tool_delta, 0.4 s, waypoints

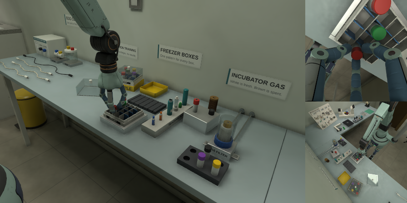R -137 392 680, 5 100 1, 89 -4 -46, 23, tips 0 -18 146, 17 10 146, -18 10 146. Base. Camera 469, 2 47 88, 100 -4 0

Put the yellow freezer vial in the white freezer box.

R500500500500500500506t500496500i502502500m498501500 B500500500
